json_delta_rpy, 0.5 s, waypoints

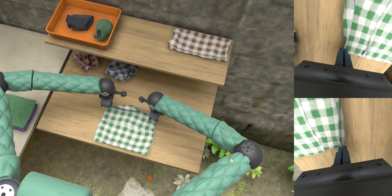R 721 -160 52, 6 0 -100, 100 0 6, 2. L 724 99 53, 6 0 -100, -100 -1 -6, 2. Base. Camera -19 -317 1705, 45 12 -89, 28 -96 1

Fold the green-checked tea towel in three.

{"right": {"position": {"x": -57.2, "y": 1.4, "z": 29.6}, "rotation": {"roll": 0.0, "pitch": -10.2, "yaw": 0.0}}, "left": {"position": {"x": -61.9, "y": 1.8, "z": 29.0}, "rotation": {"roll": 0.0, "pitch": -10.1, "yaw": 0.0}, "grip": 0.01}}
